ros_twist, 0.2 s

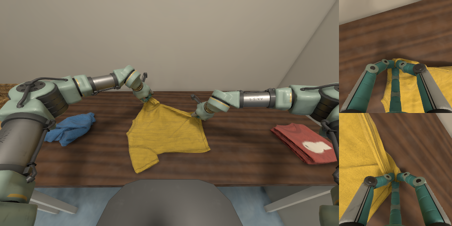R 605 -162 855, 57 14 -81, 29 -96 4, 2, tips 0 -10 146, 8 6 146, -6 4 148. L 718 139 903, 57 -13 -81, 14 -96 26, 1, tips 0 8 146, 7 -5 145, -7 -4 147. Base. Head 0 40. Camera 112 0 1292, 76 0 -65, 0 -100 0

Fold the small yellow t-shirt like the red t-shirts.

right_twist: {linear: {x: 0.001, y: -0.006, z: -0.001}, angular: {x: 0.00, y: 0.11, z: 0.00}}
right_gripper: {position: 0.044}
right_thumb: {thumb_x: 0.000, thumb_y: 0.000, thumb_z: 0.000}
right_index: {index_x: 0.000, index_y: 0.000, index_z: 0.000}
right_middle: {middle_x: 0.000, middle_y: 0.000, middle_z: 0.000}
left_twist: {linear: {x: -0.076, y: 0.000, z: 0.063}, angular: {x: 0.00, y: 0.08, z: 0.00}}
left_gripper: {position: 0.043}
left_thumb: {thumb_x: 0.000, thumb_y: 0.000, thumb_z: 0.000}
left_index: {index_x: 0.000, index_y: 0.000, index_z: 0.000}
left_middle: {middle_x: 0.000, middle_y: 0.000, middle_z: 0.000}
cmd_vel: {linear: {x: 0.000, y: 0.000}, angular: {z: 0.00}}
head: {pan: 0.00, tilt: 0.00}
